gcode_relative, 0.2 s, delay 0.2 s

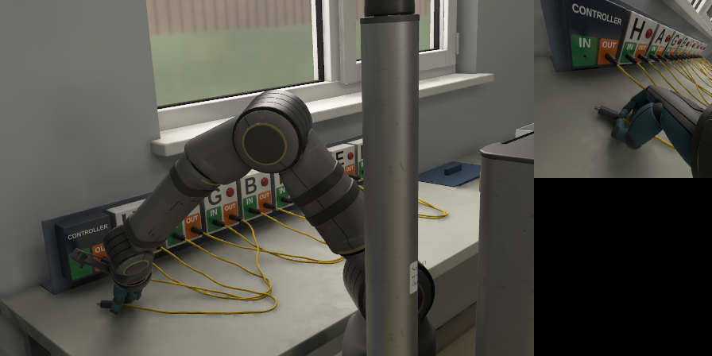R 523 162 3, 39 23 -89, 50 -87 0, 0, tips 15 30 90, 16 44 91, 5 37 59. Base. Camera -392 623 487, 71 -65 -25, -68 -73 -6

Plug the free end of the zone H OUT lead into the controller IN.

G91 G1 X11.4 Y3.2 Z13.4 A1.7 B1.2 C-7.1 S0.0
